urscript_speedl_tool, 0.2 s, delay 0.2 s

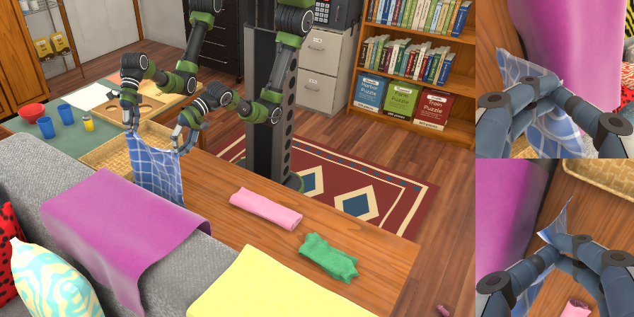R -403 761 1192, -8 98 -18, 15 19 97, 0, tips 0 -5 146, 12 7 147, -12 6 147. L -212 763 1054, -39 81 -43, -68 -57 -46, 0, tips 0 5 146, 12 -5 147, -12 -6 147. Base. Camera 1065, -1 61 80, 100 2 0

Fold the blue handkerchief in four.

speedl(in_tool([-0.004, 0.021, 0.032, -0.11, -0.04, 0.00]), a=5) # right
rq_move(255) # right
set_thumb([0.000, 0.000, 0.000]) # right
set_index([0.000, 0.000, 0.000]) # right
set_middle([0.000, 0.000, 0.000]) # right
speedl(in_tool([-0.007, -0.031, 0.020, 0.71, -0.12, 0.07]), a=5) # left
rq_move(255) # left
set_thumb([0.000, 0.000, 0.000]) # left
set_index([0.000, 0.000, 0.000]) # left
set_middle([0.000, 0.000, 0.000]) # left
set_base([0.000, 0.000, 0.00])
